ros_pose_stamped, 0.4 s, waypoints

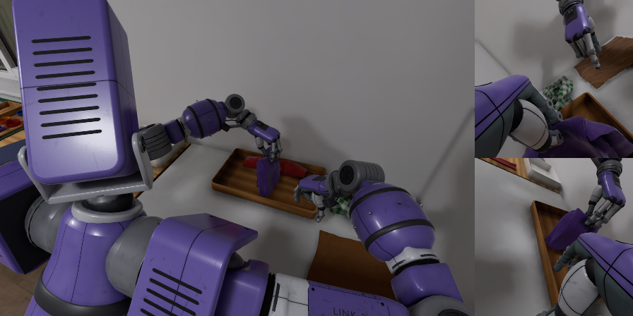R 455 -286 911, 0 0 -100, 58 82 0, 46, tips 15 5 124, 15 88 126, 6 43 74, -10 41 66. L 616 -125 933, -1 -27 -96, 5 96 -27, 0, tips 15 -36 125, 25 -50 125, 8 -51 125, -10 -43 56. Base. Camera -54 -313 1468, 71 34 -61, 41 -91 -3
right_pose: {position: {x: 0.4553, y: -0.2855, z: 0.9108}, orientation: {x: 0.302, y: 0.953, z: 0.002, w: 0.001}}
right_gripper: {position: 0.0455}
right_thumb: {thumb_x: 0.0148, thumb_y: 0.0049, thumb_z: 0.1242}
right_index: {index_x: 0.0153, index_y: 0.0877, index_z: 0.1255}
right_middle: {middle_x: 0.0061, middle_y: 0.0433, middle_z: 0.0744}
right_ring: {ring_x: -0.0099, ring_y: 0.0405, ring_z: 0.0657}
left_pose: {position: {x: 0.6158, y: -0.1247, z: 0.9328}, orientation: {x: -0.025, y: -0.990, z: 0.136, w: 0.001}}
left_gripper: {position: 0.0000}
left_thumb: {thumb_x: 0.0149, thumb_y: -0.0364, thumb_z: 0.1245}
left_index: {index_x: 0.0249, index_y: -0.0497, index_z: 0.1253}
left_middle: {middle_x: 0.0080, middle_y: -0.0511, middle_z: 0.1254}
left_ring: {ring_x: -0.0100, ring_y: -0.0427, ring_z: 0.0558}
base: {forward: 0.0000, left: 0.0000, turn_left: 0.000}

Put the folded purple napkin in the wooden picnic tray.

right_thumb: {thumb_x: 0.0149, thumb_y: 0.0057, thumb_z: 0.1242}
right_index: {index_x: 0.0154, index_y: 0.0879, index_z: 0.1255}
right_middle: {middle_x: 0.0061, middle_y: 0.0433, middle_z: 0.0746}
right_ring: {ring_x: -0.0099, ring_y: 0.0405, ring_z: 0.0658}
left_pose: {position: {x: 0.6150, y: -0.0719, z: 0.8931}, orientation: {x: -0.015, y: -0.988, z: 0.154, w: 0.001}}
left_thumb: {thumb_x: 0.0174, thumb_y: -0.0598, thumb_z: 0.1156}
left_index: {index_x: 0.0208, index_y: -0.0392, index_z: 0.1205}
left_middle: {middle_x: 0.0053, middle_y: -0.0402, middle_z: 0.1192}
left_ring: {ring_x: -0.0100, ring_y: -0.0428, ring_z: 0.0557}
base: {forward: -0.0002, left: 0.0002, turn_left: 0.000}
